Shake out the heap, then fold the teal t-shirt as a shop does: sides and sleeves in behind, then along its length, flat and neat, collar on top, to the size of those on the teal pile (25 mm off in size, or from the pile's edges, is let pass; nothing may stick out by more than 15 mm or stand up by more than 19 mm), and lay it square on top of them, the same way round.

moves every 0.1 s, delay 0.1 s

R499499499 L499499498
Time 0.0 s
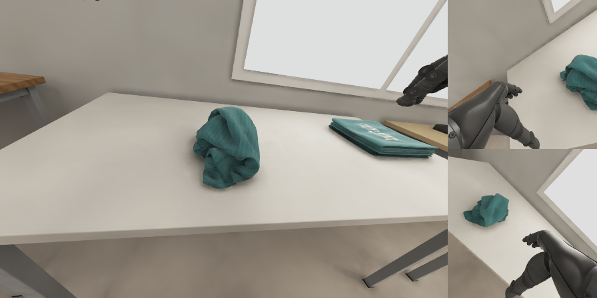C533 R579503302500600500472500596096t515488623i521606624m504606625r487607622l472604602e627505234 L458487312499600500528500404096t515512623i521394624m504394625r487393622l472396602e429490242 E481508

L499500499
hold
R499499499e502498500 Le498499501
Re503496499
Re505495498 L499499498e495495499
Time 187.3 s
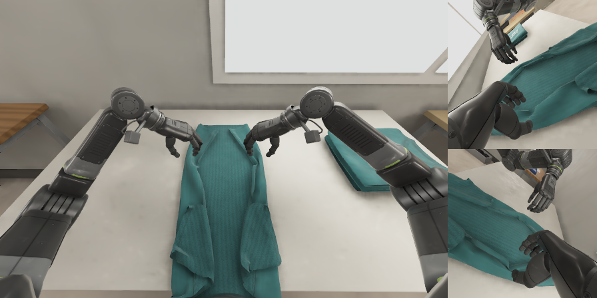C548 R531600340500600500401500517043t515518624i521576625m504576626r487577622l473579609e610575289 L469600339500600500402500482040t515480624i521425626m504423625r488423621l472422609e401591289 E500542

R495527495 L512527495
R496529496 L509529496500501500500
R497528497501501500500 L505529497
R499527498 L502529498
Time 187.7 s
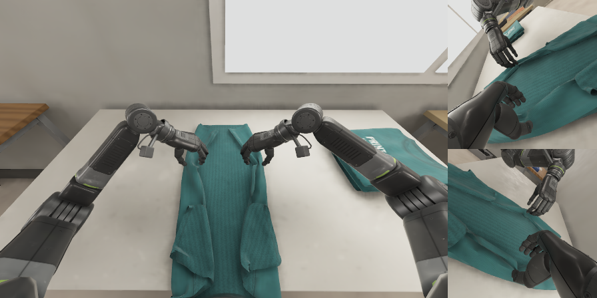C548 R530612338500600500402500517043t515518624i521575625m504576626r487576622l472578609e610580287 L473611338500600500401500483042t515482624i521425626m504425625r488424621l472422609e403596286 E500542

R500523499 L500524499
R500517499 L499517499
R500508499 L500509499
R500502499
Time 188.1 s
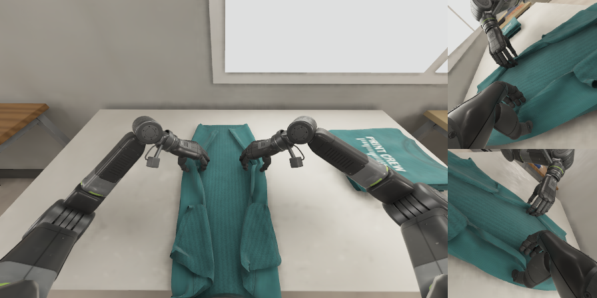C548 R530620338500600500402500518043t515518624i521575625m504576626r487576622l472578609e609584285 L474620338500600500401500483042t515482624i521425626m504425625r488424621l472422609e403600283 E500542

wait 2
Rm500499500r500499500 Li500501500
Rt500505500i500495500m500494500r500494500l500496500 Lt500496500i500505500m500505500r500504500l500505500
hold
Ri500495500m500494500r500494499l500496500 L499499499t500496500i500506500m500505500r500504500l500505500
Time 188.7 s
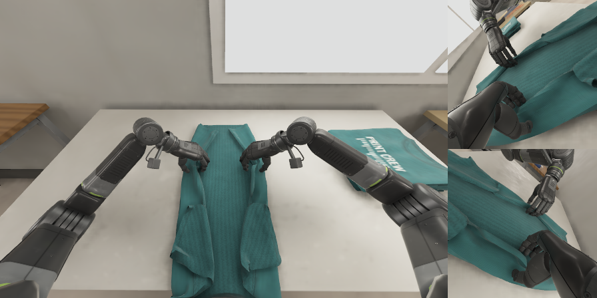C548 R530621338500600500402500518038t515520625i521573625m504572626r487573622l472576609e609585285 L474621338500600500401500483038t515480624i521427626m504427625r488425621l472424609e403600282 E500542

Rt500504500i500495500m500494500r500494499l500495500 Lt500496500i500506500m500505500r500504500l500505500
Rt500504500i500495500m500494500r500494500l500495500 Li500506500m500505500r500504500l500505500
Rt500505500i500495500m500494500l500495500 Lt500496500i500506500m500505500r500504500l501505500
Rt500505500i500495500m500494500r500495500l500495500 Lt500496500i500506500m500505500r500504500l501505500
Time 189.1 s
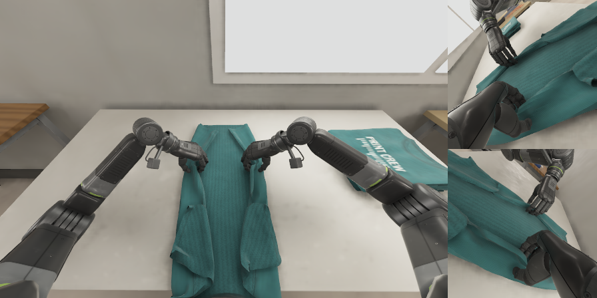C548 R530620338500600500402500518027t515525625i521567625m504565626r487566622l472570609e609585285 L473621338500600500401500483027t515476624i521434626m504434625r488431621l472430609e403600282 E500542

Rt500505500i500495500m500494500r500494500l500495500 Lt500496500i500506500m500505500r500504500l500505500
Rt500505500i500495500m500494500l500495500 Lt500496500i500506500m500505500r500504500l500505500
Rt500505500i500495500m500494500r500495500l500494500 Lt500495500i500506500m500505500r500504500l500505500
Rt500506500i500495500m500494500r500495500l500494500 Lt500495500i500506500m500505500r500504500l500505500
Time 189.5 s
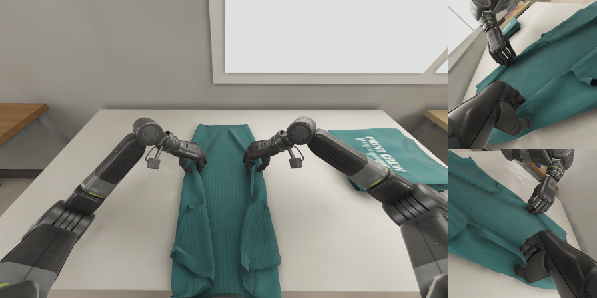C548 R530620338500600500402500518015t515530625i521561625m504558626r487560622l472564609e609585285 L473621338500600500401500483017t515473624i521442626m504440625r488435621l472437609e403600282 E500542

Rt500506500i500495500m500494500r500495500l500494500 Lt500495500i500506500m500505500r500504500l500505500
Rt500506500i500494500m500494500r500494500l500494500 Lt500495500i500507499m500505500r500504500l500505500
Rt500507499i500494499m500493499r500494500l500494500 Lt500494500i500507499m500505500r500504500l500505500
Rt500507499i500493499r500494500l501494500 Lt500494500m500505500r500504500l500505500
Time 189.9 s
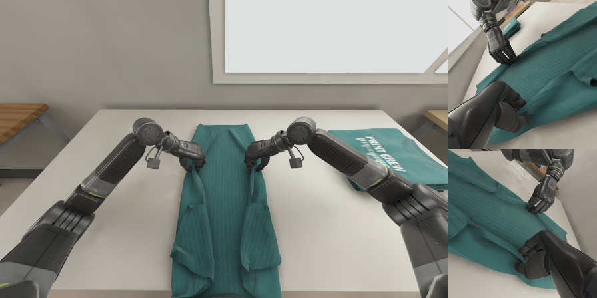C548 R530620338500600500402500518004t516535625i521555626m504551626r487553622l472557609e609585285 L473621338500600500401500483005t515468625i521449626m504446626r488440621l472443609e403600282 E500542

Rt499508499i500493499r500495500l501494500 Lt500493500i500504499m500505500r500504500l500506500
Rt499503499l501495500 Lt500496499m500506499r500504500l500506500
Rt500512497m501495498 Lt501488496i499506497m500503498r500507500
Rt502525491i498487495m501491496 Lt502475490i498513494m500507496r500509500
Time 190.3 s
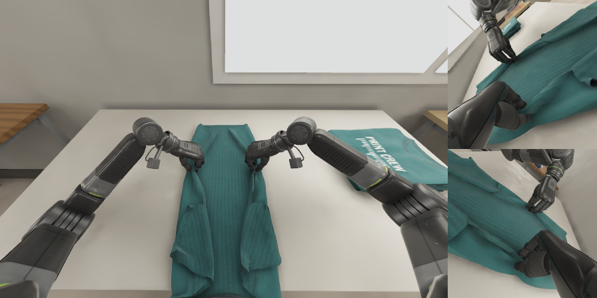C548 R530620338500600500402500518002t515534626i521552626m503550627r487548622l473550610e609585285 L473620338500600500401500483001t515467626i522450625m504450626r488445621l472450610e403600283 E500542

Rt504537483i498481491m501489494 Lt504464484i497519491m501509495
Rt504539481i498479490m501488493 Lt504463482i497521490m501510494
hold
R501500500
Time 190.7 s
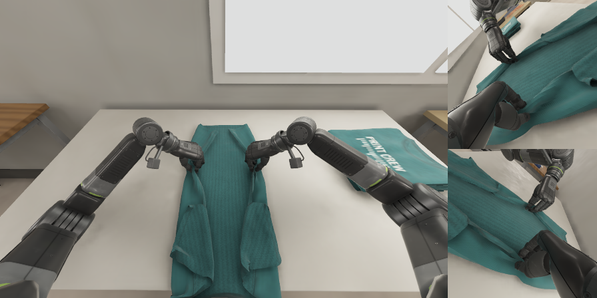C548 R530620338500600500402500518000t516536625i520552626m505550627r487547622l473549610e609585285 L473620338500600500401500483000t515464625i522450626m505450625r488453622l472451609e403600282 E500542

L499499500m500510495
R501500499
hold
L499499499
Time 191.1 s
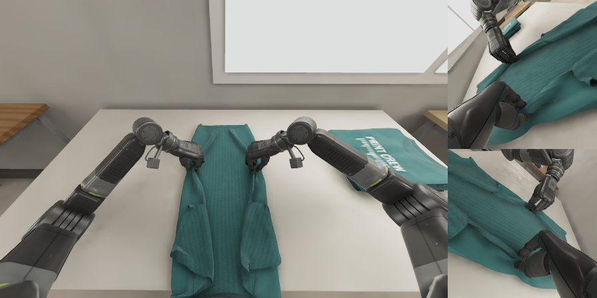C548 R530621339500600500402500518000t517536625i521552626m509550627r487547622l473549610e610585285 L473620338500600500401500483000t515464625i521450626m503450625r488453622l472451609e403600283 E500542

hold
hold
R501499499 L499499499
hold
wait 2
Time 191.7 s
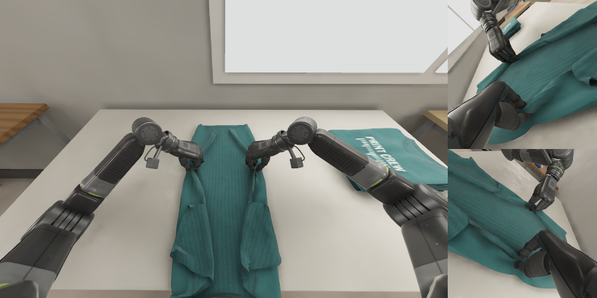C548 R530620338500600500402500518000t517536625i521552626m508550627r487547622l473549610e610584284 L473620338500600500401500483000t515464625i521450626m502451625r488453621l472451609e402600282 E500542

R501500499 L499500499
hold
L499499499
hold
L499499500
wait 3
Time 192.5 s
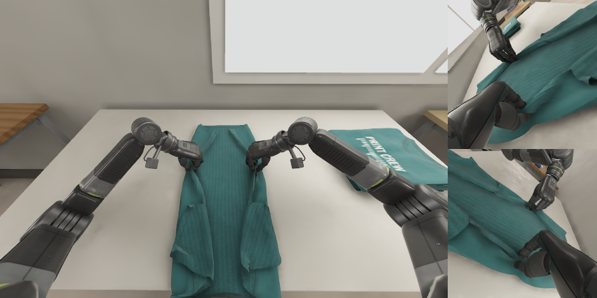C548 R530621338500600500402500518000t517536625i521552626m508550627r487547622l473549610e610584284 L472620338500600500401500483000t515464625i521450626m502451625r488453621l472451609e402600282 E500542

R500498500 L501498499
R498496500 L502496499
R497494500 L504494500
R495493500 L505492500
R495491500 L505492500
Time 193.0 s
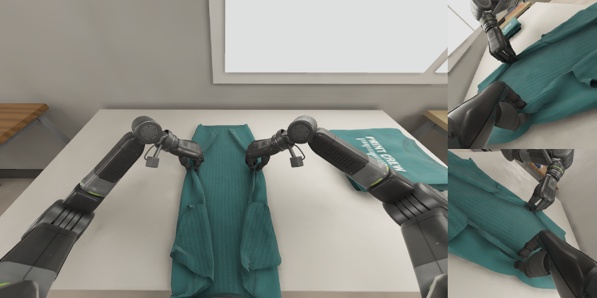C548 R530619339500600500402500518000t517536625i521552626m508550627r487547622l473549610e610584285 L473619338500600500401500483000t515464625i521450626m502451625r488453621l472451609e402600283 E500542

R494491500 L505492500
R495492500 L504493500
R497494499 L503494499
R499497499
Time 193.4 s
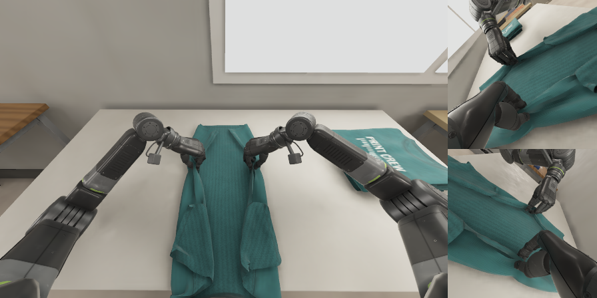C548 R528617339500600500402500518000t517536625i521552626m508550627r487547622l473549610e608583286 L475616338500600500401500483000t515464625i521450626m502451625r488453621l472451609e404599285 E500542

L501498499
hold
hold
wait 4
R498499500500500499500 L501499500500500501500
